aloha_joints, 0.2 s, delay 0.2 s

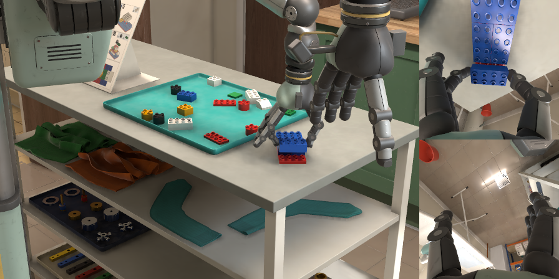R joints 3 130 -11 106 -70 36 17, 383 -551 345, 0 0 -100, 0 100 0, 126, tips 0 -75 145, 23 74 147, 0 74 147, -23 74 147. L joints 89 10 -112 72 -70 7 -45, 568 58 51, -4 2 -100, 95 -32 -5, 58, tips 0 39 145, 23 -79 145, 0 -37 147, -23 -84 143. Torso joints 819. Base. Camera -42 -1297 702, 26 88 -40, 96 -29 -1
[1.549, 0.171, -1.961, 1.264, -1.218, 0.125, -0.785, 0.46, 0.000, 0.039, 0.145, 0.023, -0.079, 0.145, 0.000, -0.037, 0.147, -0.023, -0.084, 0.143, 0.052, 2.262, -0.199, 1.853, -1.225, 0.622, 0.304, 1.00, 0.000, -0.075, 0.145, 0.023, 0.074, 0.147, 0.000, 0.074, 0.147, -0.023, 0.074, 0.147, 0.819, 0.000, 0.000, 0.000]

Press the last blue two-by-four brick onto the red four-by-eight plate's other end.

[1.532, 0.166, -1.969, 1.246, -1.202, 0.118, -0.794, 0.34, 0.000, 0.024, 0.143, 0.023, -0.079, 0.145, 0.000, -0.016, 0.143, -0.023, -0.089, 0.140, 0.052, 2.262, -0.199, 1.852, -1.225, 0.623, 0.304, 1.00, 0.000, -0.075, 0.145, 0.023, 0.074, 0.147, 0.000, 0.074, 0.147, -0.023, 0.074, 0.147, 0.819, 0.000, 0.000, 0.000]
